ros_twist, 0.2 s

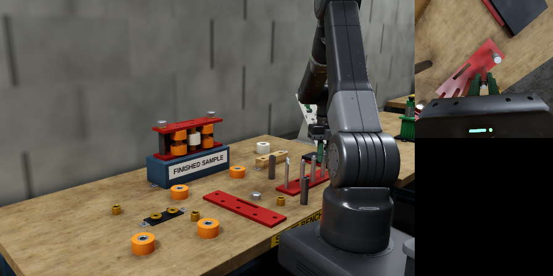R 456 -312 79, 0 0 -100, -43 -91 0, 15. Base. Camera -455 660 504, 84 -47 -26, -49 -87 -1

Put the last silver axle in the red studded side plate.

twist: {linear: {x: -0.001, y: 0.001, z: -0.013}, angular: {x: 0.00, y: 0.00, z: 0.00}}
gripper: {position: 0.000}
cmd_vel: {linear: {x: 0.000, y: 0.000}, angular: {z: 0.00}}
